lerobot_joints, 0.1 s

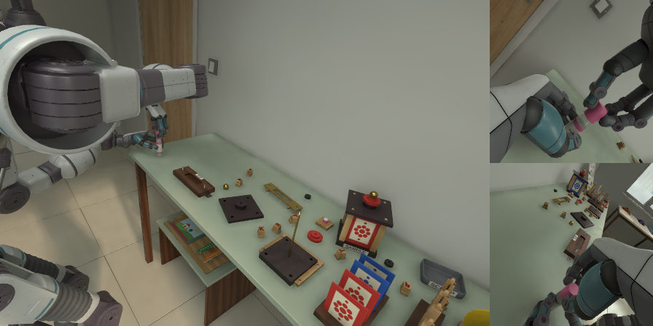R joints 108 -7 -102 71 -89 114 2, 640 181 126, -1 1 -100, -23 -97 0, 17, tips 21 39 153, 34 76 154, 9 77 154. L joints 17 14 10 105 85 -53 16, 637 189 57, 16 -97 -17, -99 -17 1, 20, tips 22 -37 153, 33 -78 154, 9 -78 154. Torso joints 481. Base. Camera -214 -753 649, 78 41 -47, 51 -86 10
{"right_j1.pos": 108.3, "right_j2.pos": -6.9, "right_j3.pos": -101.9, "right_j4.pos": 71.3, "right_j5.pos": -88.6, "right_j6.pos": 114.5, "right_j7.pos": 2.1, "right_grip.pos": 15, "right_thumb_x.pos": 21.0, "right_thumb_y.pos": 38.6, "right_thumb_z.pos": 153.0, "right_index_x.pos": 34.0, "right_index_y.pos": 75.8, "right_index_z.pos": 154.5, "right_middle_x.pos": 9.2, "right_middle_y.pos": 76.7, "right_middle_z.pos": 154.2, "left_j1.pos": 17.3, "left_j2.pos": 13.6, "left_j3.pos": 10.4, "left_j4.pos": 105.0, "left_j5.pos": 84.8, "left_j6.pos": -52.9, "left_j7.pos": 15.7, "left_grip.pos": 17, "left_thumb_x.pos": 21.6, "left_thumb_y.pos": -37.1, "left_thumb_z.pos": 153.3, "left_index_x.pos": 32.8, "left_index_y.pos": -78.0, "left_index_z.pos": 154.1, "left_middle_x.pos": 9.2, "left_middle_y.pos": -78.0, "left_middle_z.pos": 154.3, "t1.pos": 481.5, "forward.pos": 0.0, "left.pos": 0.0, "turn_left.pos": 0.0}

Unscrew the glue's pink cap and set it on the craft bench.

{"right_j1.pos": 109.3, "right_j2.pos": -4.6, "right_j3.pos": -103.1, "right_j4.pos": 81.0, "right_j5.pos": -101.3, "right_j6.pos": 112.5, "right_j7.pos": -16.2, "right_grip.pos": 2, "right_thumb_x.pos": 23.4, "right_thumb_y.pos": 54.2, "right_thumb_z.pos": 148.4, "right_index_x.pos": 32.3, "right_index_y.pos": 68.5, "right_index_z.pos": 152.2, "right_middle_x.pos": 8.6, "right_middle_y.pos": 69.3, "right_middle_z.pos": 151.1, "left_j1.pos": 17.3, "left_j2.pos": 13.6, "left_j3.pos": 10.4, "left_j4.pos": 105.0, "left_j5.pos": 84.8, "left_j6.pos": -52.9, "left_j7.pos": 15.7, "left_grip.pos": 5, "left_thumb_x.pos": 22.9, "left_thumb_y.pos": -62.5, "left_thumb_z.pos": 145.2, "left_index_x.pos": 31.6, "left_index_y.pos": -64.2, "left_index_z.pos": 149.4, "left_middle_x.pos": 8.1, "left_middle_y.pos": -66.3, "left_middle_z.pos": 149.7, "t1.pos": 481.2, "forward.pos": -0.1, "left.pos": 0.0, "turn_left.pos": 0.0}
